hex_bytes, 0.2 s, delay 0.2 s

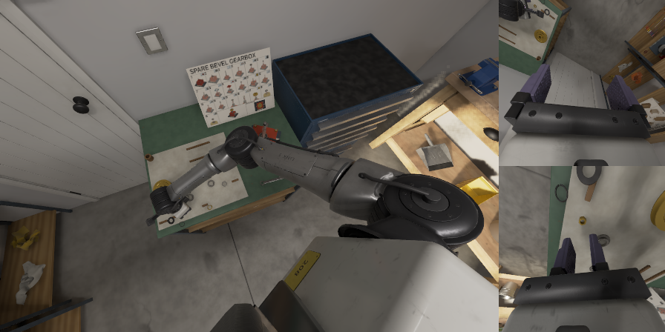R -282 730 99, 0 100 -1, -76 1 65, 26. L -510 194 -105, 0 100 0, -71 0 -71, 94. Base. Head -45 68. Camera 1626, 0 93 37, 100 0 0

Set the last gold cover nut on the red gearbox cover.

80A80D8447F07FC7F7B8E800800800800800800000800800800800800
